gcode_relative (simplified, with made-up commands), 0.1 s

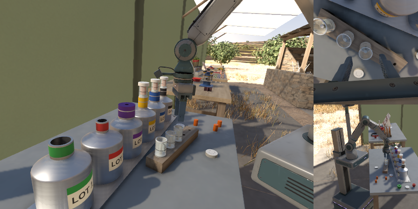R 444 221 139, 0 0 -100, 87 -49 1, 56. Base. Camera 16 622 338, 79 -55 -27, -56 -83 6

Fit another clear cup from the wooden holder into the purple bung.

G4 P0
